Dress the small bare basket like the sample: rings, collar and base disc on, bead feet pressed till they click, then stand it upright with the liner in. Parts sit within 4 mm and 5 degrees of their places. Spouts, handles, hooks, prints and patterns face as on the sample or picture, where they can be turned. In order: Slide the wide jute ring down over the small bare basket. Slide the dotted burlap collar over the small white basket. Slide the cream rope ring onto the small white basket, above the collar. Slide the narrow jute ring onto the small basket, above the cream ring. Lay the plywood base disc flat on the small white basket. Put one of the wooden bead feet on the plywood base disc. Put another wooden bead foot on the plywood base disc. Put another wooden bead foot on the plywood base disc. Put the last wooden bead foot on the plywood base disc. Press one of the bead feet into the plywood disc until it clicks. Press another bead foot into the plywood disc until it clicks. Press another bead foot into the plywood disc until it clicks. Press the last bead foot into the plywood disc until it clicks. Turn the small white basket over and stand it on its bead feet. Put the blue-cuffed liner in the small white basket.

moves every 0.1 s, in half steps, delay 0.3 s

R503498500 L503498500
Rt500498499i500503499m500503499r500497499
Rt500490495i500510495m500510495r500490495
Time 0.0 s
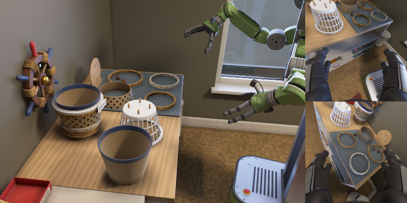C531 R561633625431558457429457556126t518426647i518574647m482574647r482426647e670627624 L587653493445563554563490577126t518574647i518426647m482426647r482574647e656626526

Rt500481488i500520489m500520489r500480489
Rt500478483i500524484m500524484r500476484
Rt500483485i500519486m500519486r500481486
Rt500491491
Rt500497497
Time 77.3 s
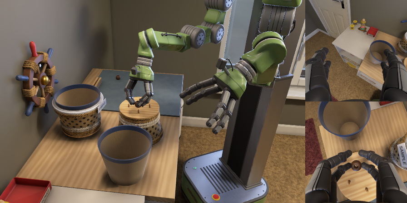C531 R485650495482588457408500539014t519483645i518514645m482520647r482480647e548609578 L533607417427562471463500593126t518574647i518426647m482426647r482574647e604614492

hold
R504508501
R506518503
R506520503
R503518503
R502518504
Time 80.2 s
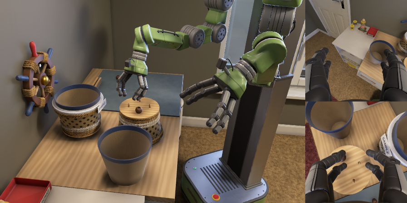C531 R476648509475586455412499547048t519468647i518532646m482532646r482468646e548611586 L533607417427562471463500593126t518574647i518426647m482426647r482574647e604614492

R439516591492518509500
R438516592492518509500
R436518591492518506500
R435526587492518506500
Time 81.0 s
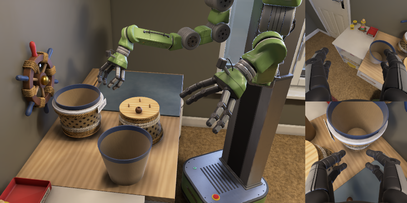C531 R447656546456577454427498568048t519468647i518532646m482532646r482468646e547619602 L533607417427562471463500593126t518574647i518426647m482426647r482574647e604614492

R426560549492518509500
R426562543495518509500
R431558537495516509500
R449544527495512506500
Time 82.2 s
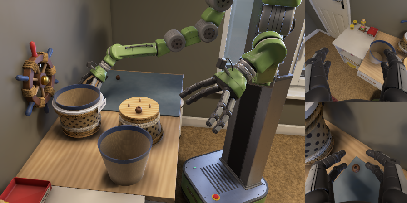C531 R416678567438567460446500584048t519468647i518532646m482532646r482468646e530624606 L533607417427562471463500593126t518574647i518426647m482426647r482574647e604614492

R503498500
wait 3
R501512501t500505500i500495500m500495500r500505500
R501528501
R503542500t500505500m500495500
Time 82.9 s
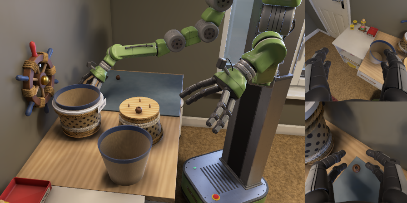C531 R416678566438567460446500584048t519468647i518532646m482532646r482468646e530624606 L532607417427562471463500593126t518574647i518426647m482426647r482574647e604614492

R503548500t500504499i500496499m500495499r500505499
R503542500t500511497i500485496m500485496r500515496
R501526501t499500500i500499500m500500501r500501500
R503510503500500500500t500497501m500504501
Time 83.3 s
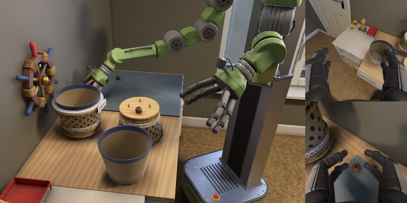C531 R416685566438567460446500584038t519473647i518527646m482527646r482472646e529625606 L532607417427562471463500593126t518574647i518426647m482426647r482574647e604614492

Ri500507502m500507502r500493502
R501498501r500497501
hold
R501498501
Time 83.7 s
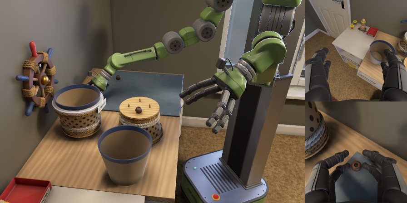C531 R416690566438568460446500584033t518475646i518524646m482524646r482476646e528627606 L532607417427562471463500593126t518574647i518426647m482426647r482574647e604614492

Rt500502500i500498500m500497500r500503500
R501500501t500508500i500492500m500491500r500508500
R501500501t500501500i500498500m500497500r500502500
R501502501t500503499i500495499m500494498r500505499
Rt500504500i500497500m500496500r500504500
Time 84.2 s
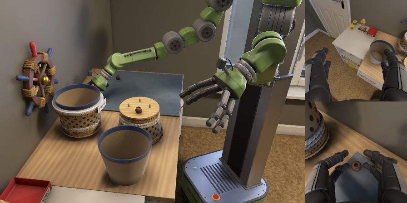C531 R416690566438568460446500584033t519476646i518525646m482525647r482475647e528626606 L532607417427562471463500593126t518574647i518426647m482426647r482574647e604614492

Rt500504500i500496500m500499500r500501500
Rt500504500i500497500m500501500r500499500
Rt500501500i500499500m500497499r500503499
Rt500502499i500497499m500493498r500507498
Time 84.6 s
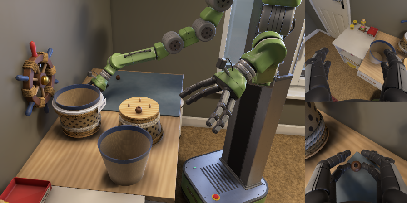C531 R416691566438568460446500584022t519481646i518519646m482520647r482479647e528626606 L532607417427562471463500593126t518574647i518426647m482426647r482574647e604614492

R501488501
R506470500i500497499
R510442495500496500500
R515420487500492500500
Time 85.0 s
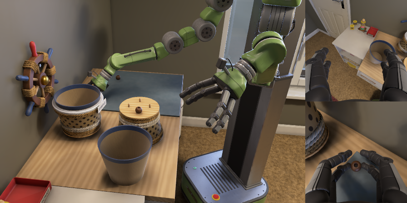C531 R416691566438568460446500584017t519484646i518517646m482519646r482479646e528626606 L532607417427562471463500593126t518574647i518426647m482426647r482574647e604614492

R522404479500486500500
R529400475500484500500
R534400469500482500500
R541406461499480499500e513484495
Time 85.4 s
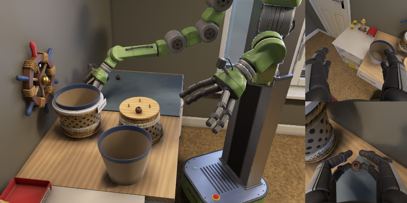C531 R418678564439568458443500582014t519485645i518515645m482519646r482479646e531625606 L532607417427562471463500593126t518574647i518426647m482426647r482574647e604614492

R549418452499478499500
R558432442500476500500
R568450434500476500500
R573466429499476499500
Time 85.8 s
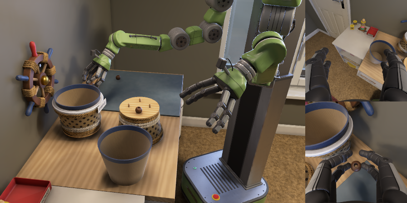C531 R426658557445568451433500574014t519485645i518515645m482519646r482479646e535621606 L532607417427562471463500593126t518574647i518426647m482426647r482574647e604614492

R576482426499478499500
R577492424499478499500
R577498424499480499500
R576498426500480500500
